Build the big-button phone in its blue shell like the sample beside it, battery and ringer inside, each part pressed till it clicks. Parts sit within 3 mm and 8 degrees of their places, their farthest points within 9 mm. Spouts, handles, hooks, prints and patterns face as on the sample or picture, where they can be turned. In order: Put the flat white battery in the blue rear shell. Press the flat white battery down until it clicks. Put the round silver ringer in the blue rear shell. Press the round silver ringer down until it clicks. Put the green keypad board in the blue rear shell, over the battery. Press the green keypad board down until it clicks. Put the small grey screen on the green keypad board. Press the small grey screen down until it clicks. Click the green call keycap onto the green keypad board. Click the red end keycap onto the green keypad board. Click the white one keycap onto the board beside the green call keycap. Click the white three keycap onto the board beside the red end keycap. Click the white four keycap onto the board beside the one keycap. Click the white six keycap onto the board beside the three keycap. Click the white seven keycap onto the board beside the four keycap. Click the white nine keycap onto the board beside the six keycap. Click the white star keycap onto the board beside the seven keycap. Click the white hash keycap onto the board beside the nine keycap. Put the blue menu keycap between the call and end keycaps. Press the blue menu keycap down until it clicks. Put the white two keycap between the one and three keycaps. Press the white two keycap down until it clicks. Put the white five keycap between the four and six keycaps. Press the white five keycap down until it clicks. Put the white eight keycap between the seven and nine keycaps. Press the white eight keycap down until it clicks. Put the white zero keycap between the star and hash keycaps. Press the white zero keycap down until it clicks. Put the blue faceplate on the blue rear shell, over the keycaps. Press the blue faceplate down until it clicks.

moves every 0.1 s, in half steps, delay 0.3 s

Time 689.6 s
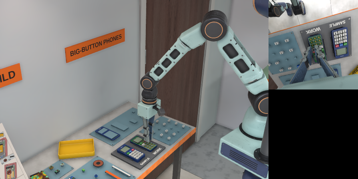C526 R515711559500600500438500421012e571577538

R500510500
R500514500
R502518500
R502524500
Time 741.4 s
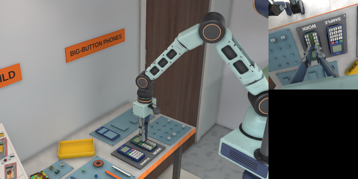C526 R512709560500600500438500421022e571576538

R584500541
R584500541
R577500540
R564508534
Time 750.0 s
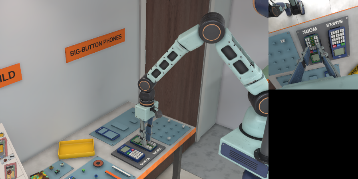C526 R512712558500600500438500422028e569578537

hold
hold
R500500500500500500472
hold
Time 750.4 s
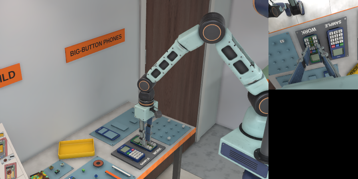C526 R512712557500600500438500422028e569578537

hold
hold
hold
hold
R500502500
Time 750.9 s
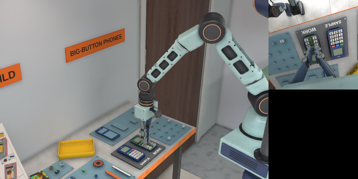C526 R512712557500600500438500422000e569578537

R500506500
R500512500
R502520500
R502526500
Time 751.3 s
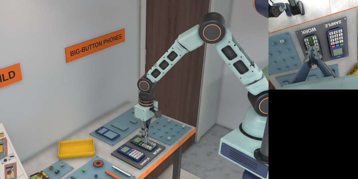C526 R512712557500600500438500422000e568578537

R502534500
R502536498
R502538498
R502528500
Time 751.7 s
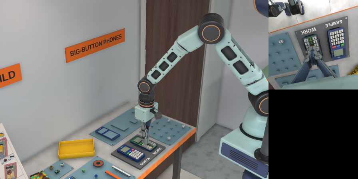C526 R512714557499600500438499422000e567579537

R500504500
R500494500
R500492500
hold
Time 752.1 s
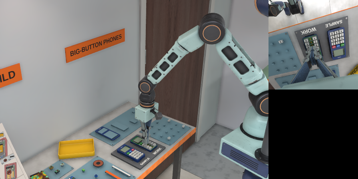C526 R512714557499600500438499422000e568579537

hold
hold
R500490500500500500522
R503480506
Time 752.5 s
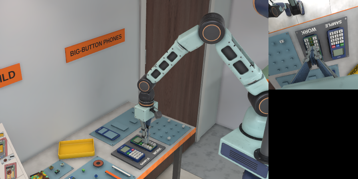C526 R512713557500600500438500422000e568578537

R511476520
R525480541
R539490565
R550498583
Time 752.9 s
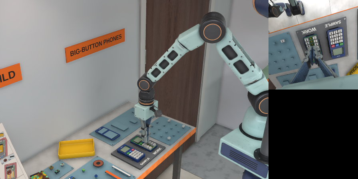C526 R512710558500600500438500422013e571577537

R555500590
R557500592
R555500590
R557502592
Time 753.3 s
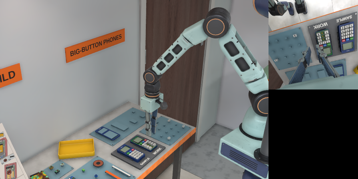C526 R521708573500600499438499422022e575574545

R555500590
R555502588
R544510574
R533518555
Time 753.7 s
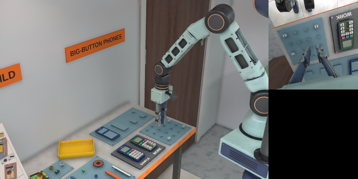C526 R533708592499600499438499422022e580574555

R520522535
R511526518
R505524507
R502518502
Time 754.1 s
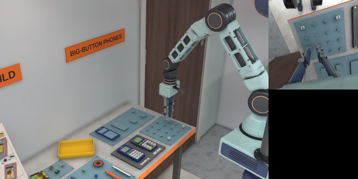C526 R542710607500600499438499422022e581576563

R500510500
R500506500
hold
hold
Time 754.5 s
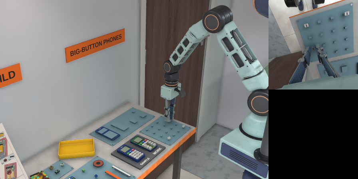C526 R543715609500600499438499422022e579578565

hold
R500500500500500500487
hold
hold
hold
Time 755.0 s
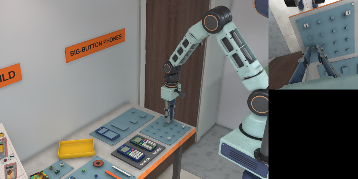C526 R543715609500600500438500422022e579578565

hold
hold
R498490500500500500496e498498490
R498474498
R492464487
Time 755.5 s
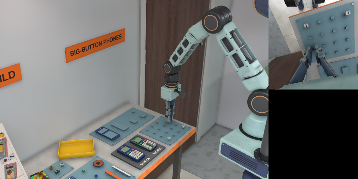C526 R543715609500600500438500422012e579578565

R485468470
R471478446
R457490422
R451498409
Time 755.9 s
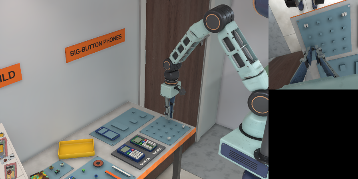C526 R542710607499600500438499422012e581575561

R448500405
R448500405
R448500405
R448500405
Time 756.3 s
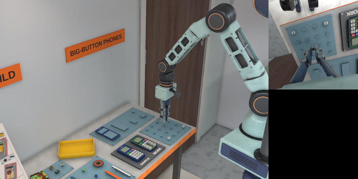C526 R533708590500600500438500422012e579573551

R449500407
R454504414
R464510431
R474512454
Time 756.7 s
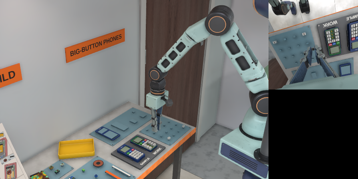C526 R522708569500600500438500422012e575574541

R486514474
R494512487
R497508496
hold
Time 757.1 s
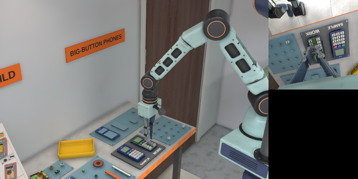C526 R515710556500600500438500422012e571576536

hold
R500500500
hold
hold
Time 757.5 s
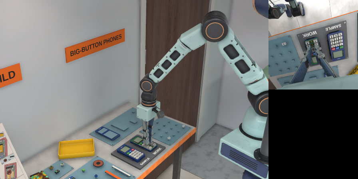C526 R514711555500600500438500422012e571577536

R500504500
R500508500500498500500
R500508500
R502506502
R502504500
R500502500
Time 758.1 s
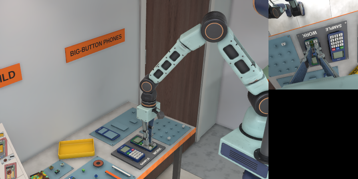C526 R514713555500600500438500421012e570577537

hold
hold
R500500500500500500516
hold
hold
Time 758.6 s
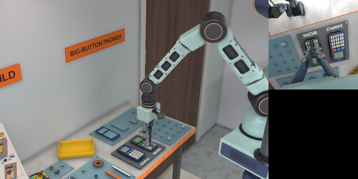C526 R514713555500600500438500421012e570577537

hold
hold
hold
hold
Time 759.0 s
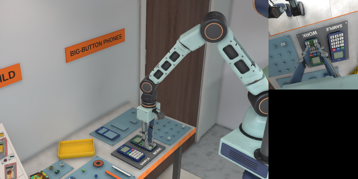C526 R514713555500600500438500421028e570577537

hold
hold
R500500500
R500498500
R500496500
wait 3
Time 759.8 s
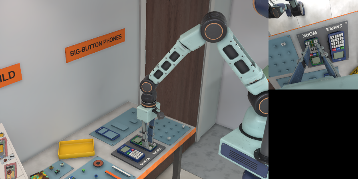C526 R514712555500600500438500421028e570577537

R500500500500500500472
hold
hold
hold
hold
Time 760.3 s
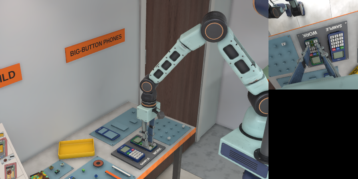C526 R514712555500600500438500421021e570577537

hold
hold
R500504500
R500512500
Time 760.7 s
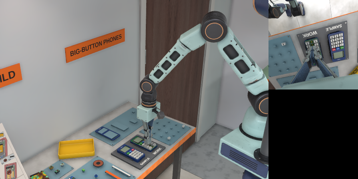C526 R514712555500600500438500421000e570577537

R500522500
R502524500
R502532500
R502536500
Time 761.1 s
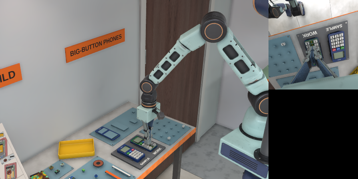C526 R514713555500600500438500421000e569578537

R502538498
R502528500
R500506500
R500494500
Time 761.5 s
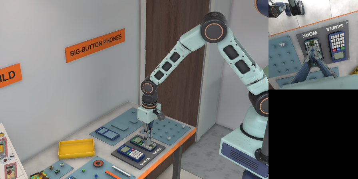C526 R514714555499600500438499421000e569578537

R500494500
hold
hold
hold
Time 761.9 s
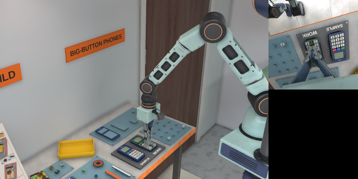C526 R514713555500600500438500421000e570577537

R500488500500500500522
R503478504
R517476516
R536482533
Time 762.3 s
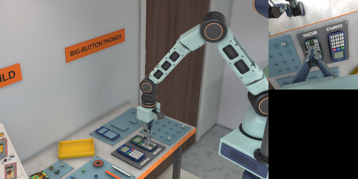C526 R514712555500600500438500421000e570577537

R559488551
R573496565e534478523
R581500572
R582500570
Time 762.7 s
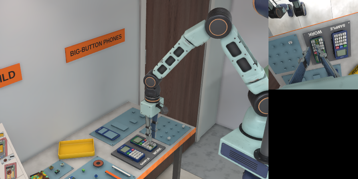C526 R522708561500600500438500421022e576573540

R583500572
R583500572
R581500572
R576500567
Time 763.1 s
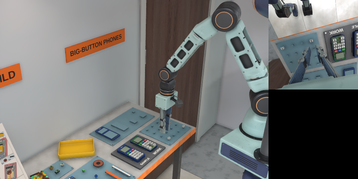C526 R539708577499600499438499421022e584569546

R564508557
R549518543
R533526527
R517526516
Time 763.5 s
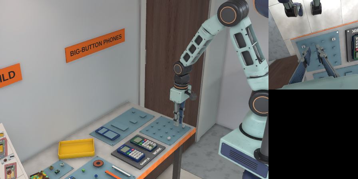C526 R555708591499600499438499421022e591567553

R507522507
R502518502
R500512500
R498506500
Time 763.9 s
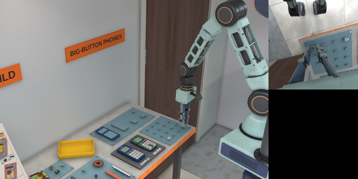C526 R560714595500600499438499421022e589570558

hold
hold
hold
R500500500500502500487
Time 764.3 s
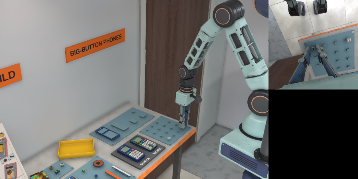C526 R560715595500600500438500421022e588570559

hold
R500500500500500500500
hold
hold
R500500500500500500495
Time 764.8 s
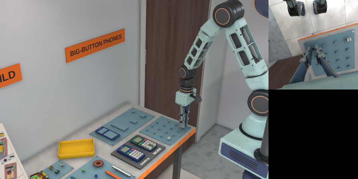C526 R560715595500600500438500422013e588570559

R500492500500500500504
R500474498
R490464489
R476466476
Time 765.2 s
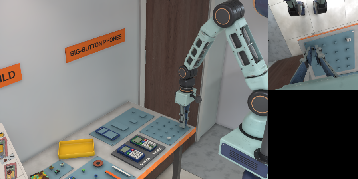C526 R560715595500600500438500422012e588570559

R455478457
R436490440
R426498429
R425502425
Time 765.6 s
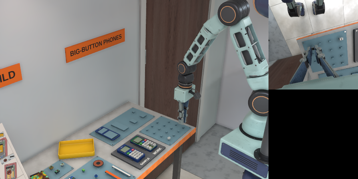C526 R557708592500600500438500422012e591567554

R423502425
R423500423
R423500425
R423500425e465518461
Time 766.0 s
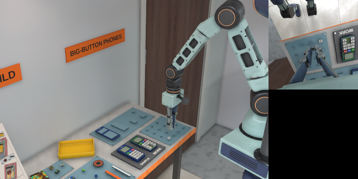C526 R539708574500600500438500422012e584569545

R433504434
R445508448
R462512464
R478512479
